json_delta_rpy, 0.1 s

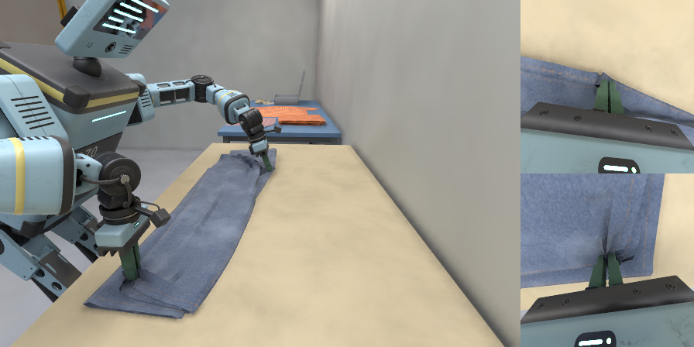R 385 -359 21, 1 0 -100, 2 -100 0, 6. L 620 296 19, 35 0 -94, 1 -100 0, 2. Base. Camera 683 -827 405, -8 94 -34, 100 9 -1

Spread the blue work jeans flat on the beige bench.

{"right": {"grip": 0.05}, "left": {"position": {"x": 3.4, "y": 1.0, "z": -0.8}, "grip": 0.05}}
